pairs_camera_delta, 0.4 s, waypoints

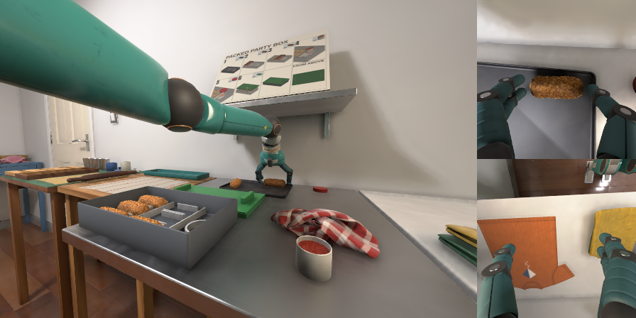R 566 -74 -34, 0 100 7, -91 -3 40, 126, tips 0 -75 146, 12 74 147, -12 74 147. L 145 84 644, 19 80 57, 92 6 -40, 96, tips 0 57 145, 12 -56 147, -12 -56 147. Base. Head 24 4. Camera 160, 0 -100 -7

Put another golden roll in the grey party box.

R: position x=+0 y=+0 z=+0 | L: position x=+0 y=+5 z=+2 rotation rx=+0.2 ry=+0.0 rz=+0.0 grip=-10 thumb thumb_x=+0 thumb_y=-10 thumb_z=+0 index index_x=+0 index_y=+8 index_z=+0 middle middle_x=+0 middle_y=+8 middle_z=+0 | base forward=+0 left=+0 turn_left=+0.0
